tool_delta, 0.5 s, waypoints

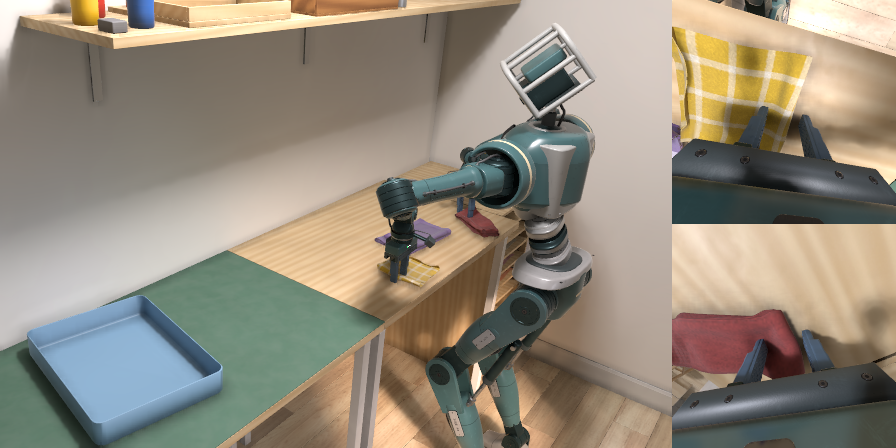R 536 927 2207, 4 99 -9, -47 10 88, 50. L 245 929 1701, 3 100 4, -59 5 -80, 44. Base. Camera 1723, 3 41 91, 100 -6 0

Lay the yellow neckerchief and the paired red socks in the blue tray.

R500480506500500501480 L500482505500500500456 B500500500
